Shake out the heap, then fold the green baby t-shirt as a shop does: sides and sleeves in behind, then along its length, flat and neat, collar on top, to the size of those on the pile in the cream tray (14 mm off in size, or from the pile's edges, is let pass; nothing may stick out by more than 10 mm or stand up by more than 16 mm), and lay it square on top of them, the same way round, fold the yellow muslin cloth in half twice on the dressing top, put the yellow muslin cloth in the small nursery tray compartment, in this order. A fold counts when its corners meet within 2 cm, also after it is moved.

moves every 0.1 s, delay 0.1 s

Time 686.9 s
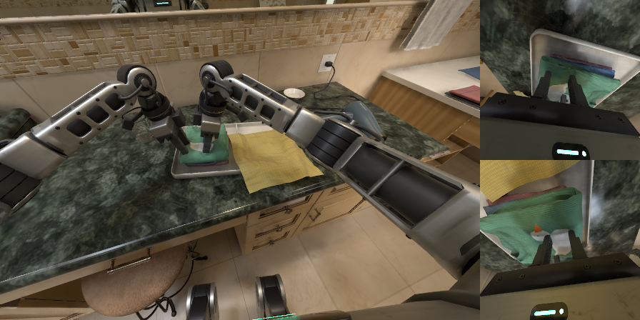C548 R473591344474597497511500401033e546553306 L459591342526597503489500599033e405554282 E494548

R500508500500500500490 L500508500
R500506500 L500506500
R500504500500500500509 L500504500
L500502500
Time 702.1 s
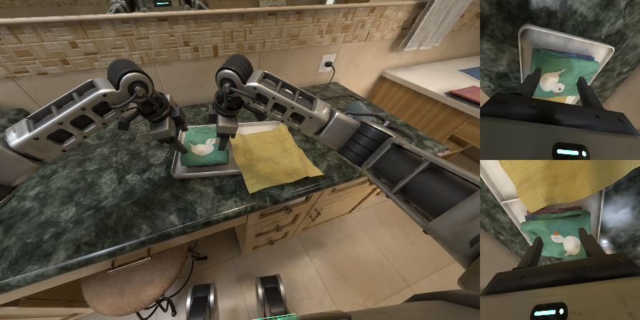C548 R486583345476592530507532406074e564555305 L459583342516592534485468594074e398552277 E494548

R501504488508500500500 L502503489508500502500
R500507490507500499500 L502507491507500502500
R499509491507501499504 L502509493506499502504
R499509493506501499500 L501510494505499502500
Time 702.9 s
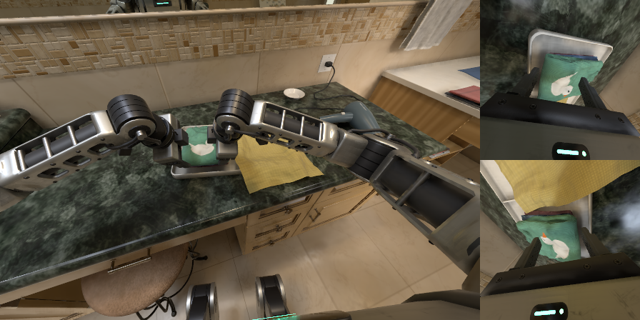C548 R486588339477587544506547412078e567559303 L460588336512587549486453587078e394556272 E494548

hold
R500501500
R500503501500500499500 L500503501
R499507501 L501506501500500501500
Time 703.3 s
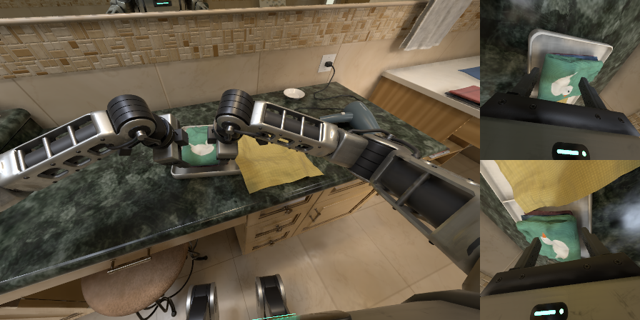C548 R486588339478587544506546412078e567560303 L460588337512587549486453587078e394556272 E494548

R499509502500501499500 L501509502
R499510502 L500510502
R499509502 L500510502499500501500
R499509503501500499500 L501509503
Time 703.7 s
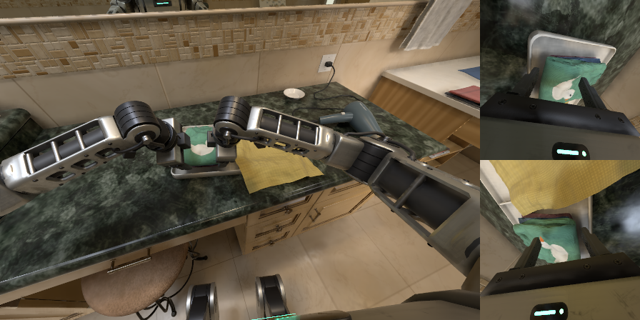C548 R485592340479587544506546412078e566561302 L461592337510587548486453587078e395557272 E494548

R499507504 L501507504
R499506504 L499505505
R499504504 L499504505
R500503505 L500503505
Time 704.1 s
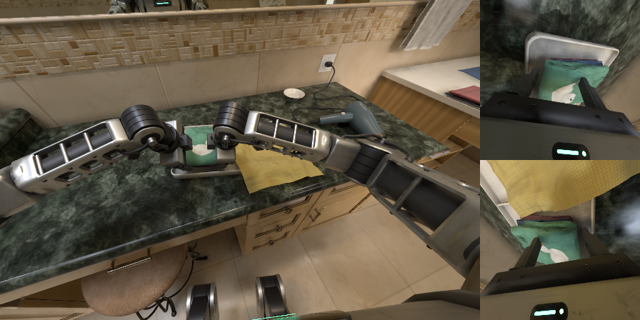C548 R485595341480587545506547412078e565562302 L460595339510587548487454588078e396558273 E494548

R500501504 L500502504
R499500503 L499500504
R499500503
R500500503 L500499502
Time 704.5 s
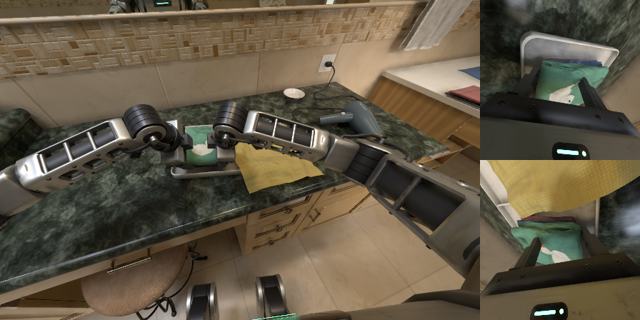C548 R485595343480587545506547412078e565562302 L460595341510587548487454588078e397558273 E494548

R500499503 L500499502
L500499503
R499499502 L500499503
R499499503 L500499503
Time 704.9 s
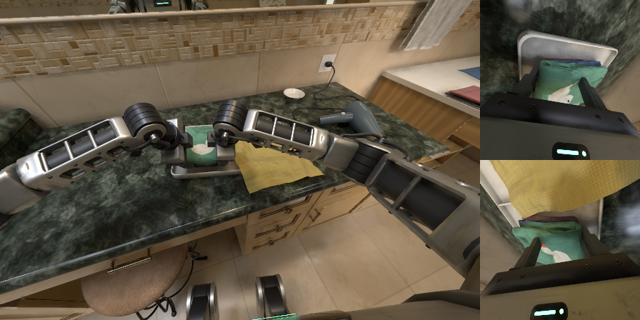C548 R485595344480587545506547412078e565561302 L460595342510587548487454588078e397558274 E494548

R500498503 L499498502
R500498503 L499498502
R500498503 L500498502
R500498503 L500498502
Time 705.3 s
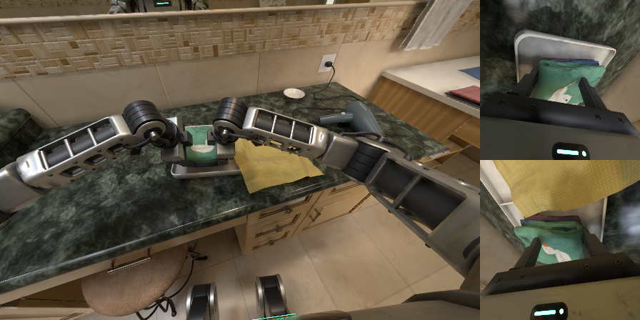C548 R485594345480587545506547412078e564561303 L460594343510587548487454588078e398558274 E494548

hold
hold
R500500500
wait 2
R500500498 L500500498
R500499496 L501500496
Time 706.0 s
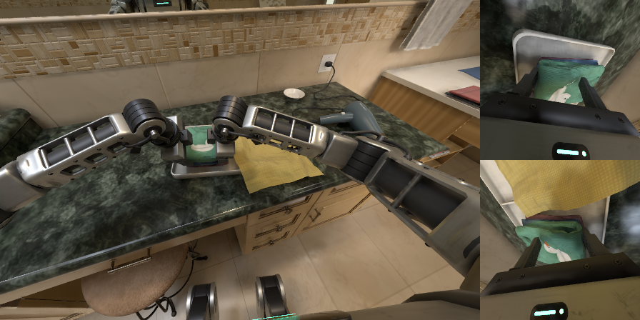C548 R485594345480587545506547412078e564561303 L460594343510587548487454588078e397558274 E494548

R501499494 L501499494
R501499494 L501498493
R501498493 L500497492
R501496492 L501496492
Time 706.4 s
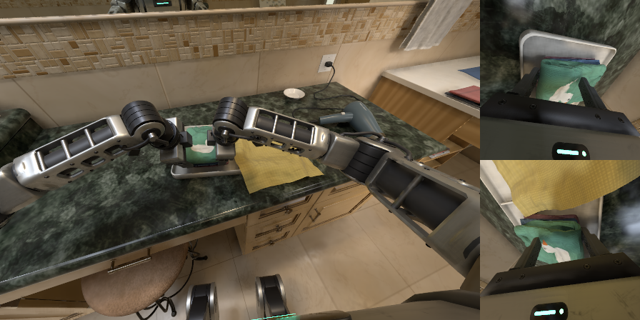C548 R485593343480587545506547412078e565561302 L460593340510587548487454588078e397558273 E494548

R501494492 L501495492
R501493493 L501493493
R500492495 L500492496
R500491498 L500491498
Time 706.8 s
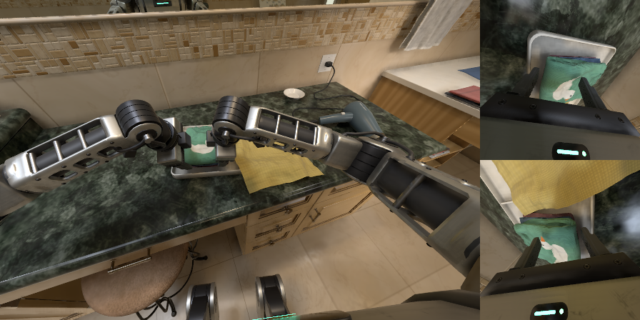C548 R485590340480587545506547412078e565560303 L461590337510587548487453587078e396557273 E494548

R500490499 L501490499
R500489499499500500496 L500489499500500500496
R502490501497499502500 L497490501499500498500
R505491505495498504492 L493491504497501495487
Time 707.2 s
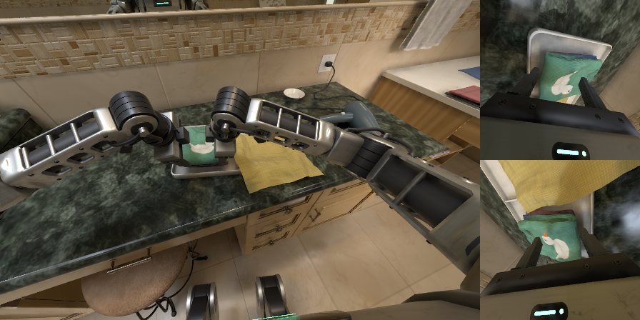C548 R486586340479588543506546411074e566559303 L460586337511587547486454588074e395555273 E494548

R509491510492498507500 L489491507493502492500
R513491513489497509490 L485491509491503489491
R515492514487496510500 L483492510490504487500
R515493514487496511494 L482493510490504486494
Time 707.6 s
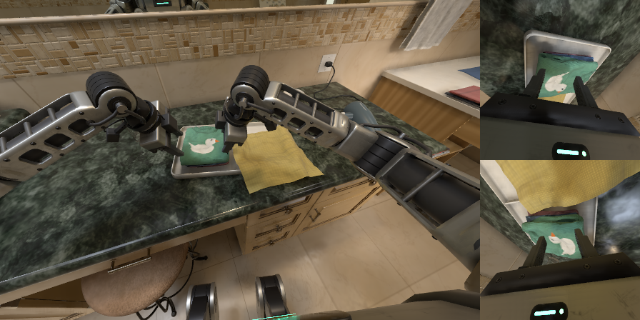C548 R491582345466590529506532406056e572558303 L454582340526590536484467593056e392553271 E494548

R513493513489496510500 L484492510491504487500
R511494510491497509500 L487494508493503490500
R506496506495498505500 L493496504496502494500
hold
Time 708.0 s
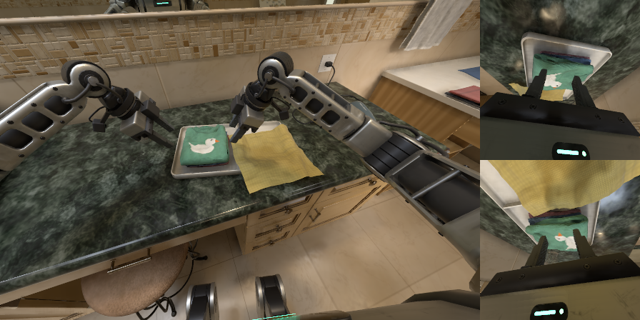C548 R495580349454588515507520402050e575558302 L449580344541588525484480597050e391552270 E494548

R500500500500500500500 L500500500
hold
hold
hold
R497502497502500499503 L504503497502500501500
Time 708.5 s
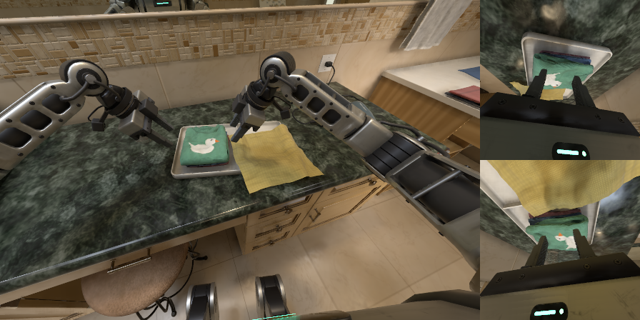C548 R495580349454588515507520402050e575558302 L449580344541588525484480597050e391552271 E494548

R493505492504499499504 L508505495503501502504
R490507488505498499500 L511507492504502503500
R489508487505497498503 L514507491505503503503
R487508486506497498500 L515508490506503503500
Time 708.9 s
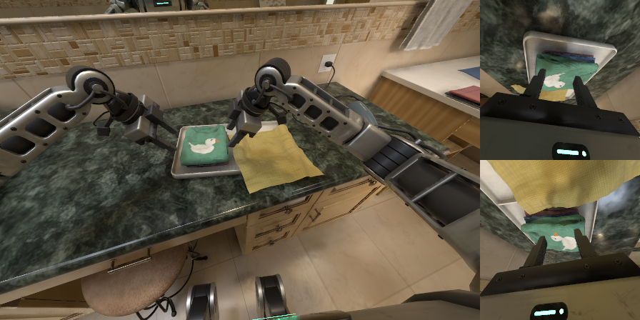C548 R492582345456587520510527404057e575560301 L454582341539588529488473596057e391554269 E494548

R487508486507497498500 L515509490506502504500
R488509487507498498500 L515509491507502504500
R490510489507498498503 L513509492507502504503
R492510492507498498500e499502499 L509510494506502503500
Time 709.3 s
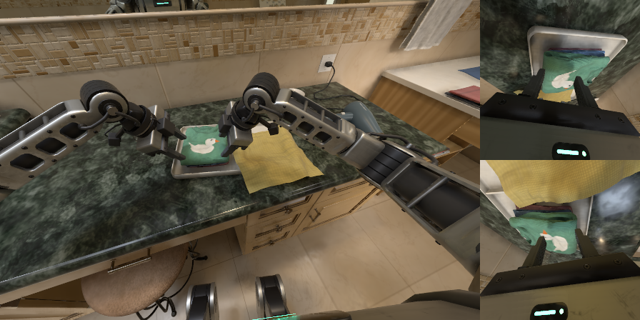C548 R486586339457586527514536408060e574563300 L460586337534586537493463593060e391556268 E494548

R495509495507499498500 L506510496506501503500
R498509498507500498500 L503510499506500502500
R500511500507501499500 L501510501506500502500
R500511501507501499500 L500510502507499502500
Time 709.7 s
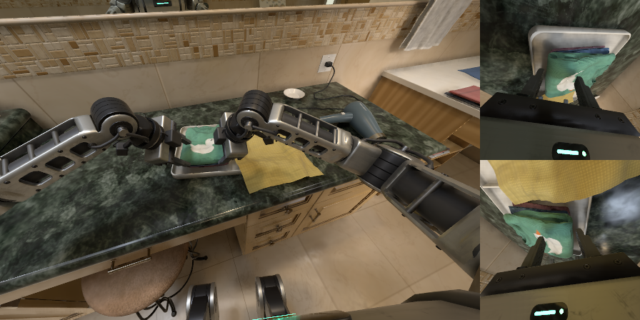C548 R485591338459584536515545412060e574564299 L461590336532584544495455589060e391559265 E494548

R500510501507501499497 L500510501507499502497e497503494
R500508501507501500497 L500509501507499502500
R500507502507501501500 L499507501507499502500
R500505502507500502500 L500505501507500501500
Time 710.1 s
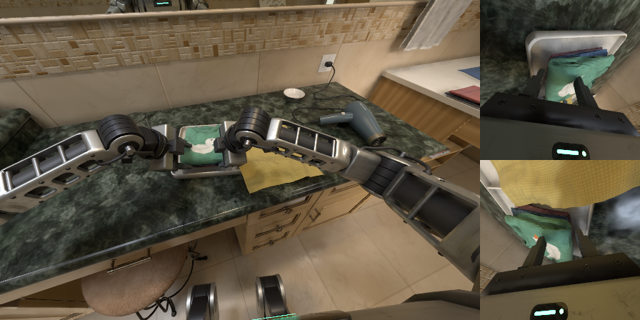C548 R485594338460580545514554417057e575567297 L461594337528580553495446584057e390561263 E494548

R500503501508498503500 L500503501508501500500
R500501500508497504500 L500502501509503499500
R500501500508497504497 L500501500509504497497
R499501500508496504500 L500500501509504497500
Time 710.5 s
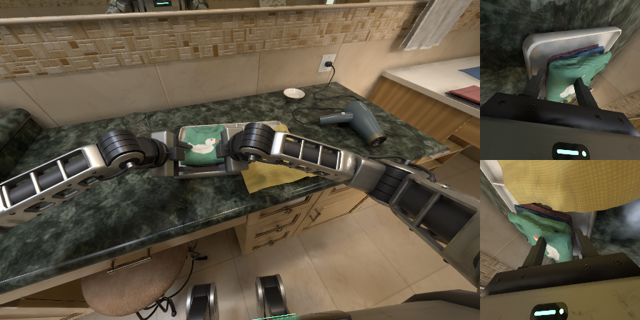C548 R485595339455572553514564425054e579570294 L461595337532572562497436576054e388562258 E494548

R500501501508496504500 L500500500509504497500
R500500500509495505500 L500499500509505497500
R500499500509495504497 L500499500509505498497
R500499499509495504500 L500499500510505498500
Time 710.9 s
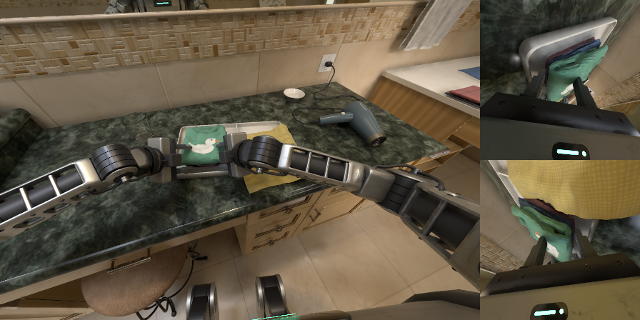C548 R485595339447562558515574435051e584572290 L461595337539562568499426567051e385563253 E494548

R500499500509495504500e507512485 L500500500510505498500
R500500499508496504500e504517482 L500500500509504498500
R498498499507496503500e493532470 L500500499507503499500
R498499499506497503497e481545457 L500500499506503499497
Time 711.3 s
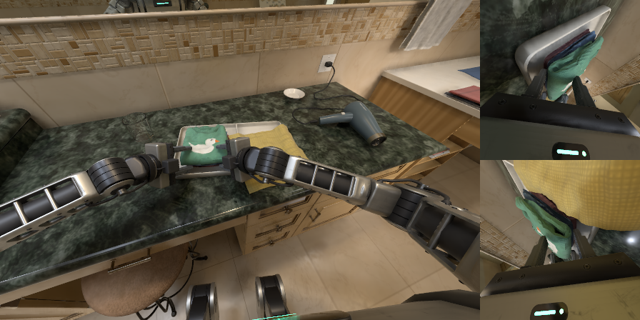C548 R484594339440551561514582445051e585580281 L461595337545552573501418557051e384564248 E494548

R500500499505498502500e477541455 L500499499506503499500e500506491
R503501501505499501500e483527467 L500499500505502499500
hold
L500500500
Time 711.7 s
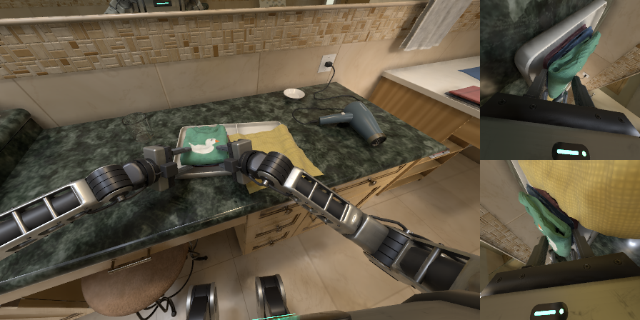C548 R485595338437546562514586450048e578592268 L461595337548546575502414551048e384566245 E494548

hold
hold
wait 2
R500500500500500500496 L500499500500500500496e503505498
Le504507497
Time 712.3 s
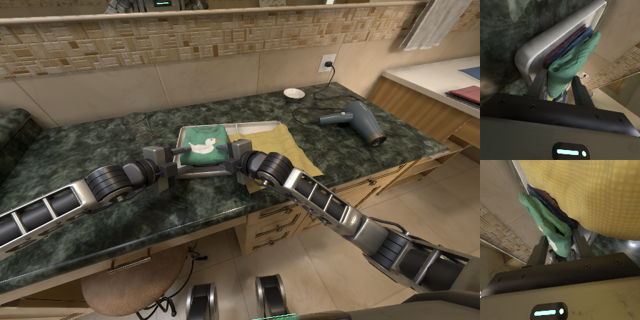C548 R485595338437546563514586451048e578592268 L461595336547546575502414551048e384566245 E494548

R500500499500500500496 L500500500500500500496
L500500500
R501501499500500500494 L500501499500500500494
R501502498 L500502498
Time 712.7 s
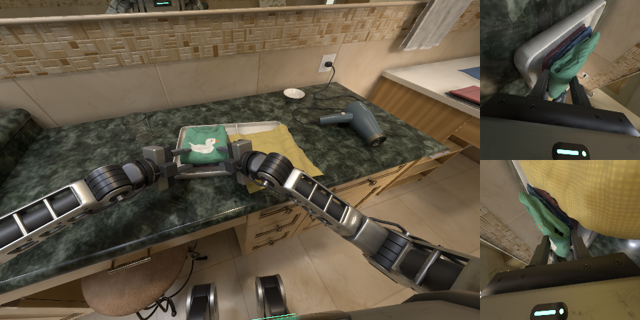C548 R485595338437546563514586451034e578592268 L461594336547546575502414551034e384567244 E494548

R501502498500500500491 L500503498500500500491
R500502498e496505493 L500502498
R500502499500500500497e494506491 L500502498500500500497e502505496
R500501499e495505493
